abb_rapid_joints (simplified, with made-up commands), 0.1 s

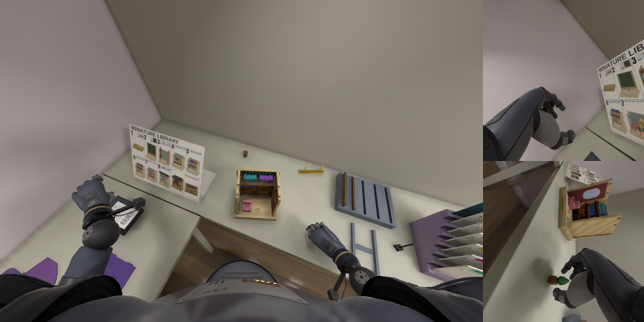R joints -30 67 -42 118 -70 -36 68, 301 -305 32, 58 -31 -75, 60 79 13, 19, tips 15 23 124, 15 71 125, 6 44 74, -10 40 66, -22 39 59. L joints -34 24 16 129 -42 -46 70, 400 478 220, 54 45 -71, -54 -45 -71, 28, tips 14 -18 124, 15 -76 126, 6 -44 74, -10 -40 66, -21 -39 60. Torso joints 798. Base. Head 0 52. Camera 125 0 722, 61 0 -79, 0 -100 0
T_ROB_R: MoveAbsJ [-29.7,67.3,-42.1,117.6,-69.9,-36.4,67.8], v10, fine, tool0;
T_ROB_R: g_MoveTo 19.3;
T_ROB_R: Set_thumb [15.3,23.1,124.3];
T_ROB_R: Set_index [15.1,71.0,125.1];
T_ROB_R: Set_middle [6.5,43.7,74.1];
T_ROB_R: Set_ring [-10.1,39.9,65.8];
T_ROB_R: Set_little [-21.6,39.4,59.2];
T_ROB_L: MoveAbsJ [-34.0,23.6,16.2,129.4,-41.8,-45.9,70.4], v10, fine, tool0;
T_ROB_L: g_MoveTo 27.5;
T_ROB_L: Set_thumb [14.4,-17.6,124.4];
T_ROB_L: Set_index [14.9,-76.4,125.7];
T_ROB_L: Set_middle [6.3,-43.8,73.8];
T_ROB_L: Set_ring [-9.9,-40.3,65.9];
T_ROB_L: Set_little [-21.2,-38.8,59.9];
Set_torso [797.9];
Set_base [0.0,0.0,0.0];
Set_head [0.1,52.1];

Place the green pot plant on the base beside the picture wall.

T_ROB_R: MoveAbsJ [-29.7,67.4,-42.1,117.6,-69.8,-36.4,67.8], v10, fine, tool0;
T_ROB_R: g_MoveTo 12.5;
T_ROB_R: Set_thumb [15.2,28.2,124.3];
T_ROB_R: Set_index [15.0,67.5,125.1];
T_ROB_R: Set_middle [6.4,43.8,73.3];
T_ROB_R: Set_ring [-10.1,39.8,65.8];
T_ROB_R: Set_little [-21.4,39.3,58.9];
T_ROB_L: g_MoveTo 27.3;
T_ROB_L: Set_thumb [14.5,-17.6,124.4];
T_ROB_L: Set_index [15.3,-75.9,125.7];
T_ROB_L: Set_middle [6.3,-44.0,73.5];
T_ROB_L: Set_ring [-9.9,-40.4,65.9];
T_ROB_L: Set_little [-20.9,-38.7,59.9];
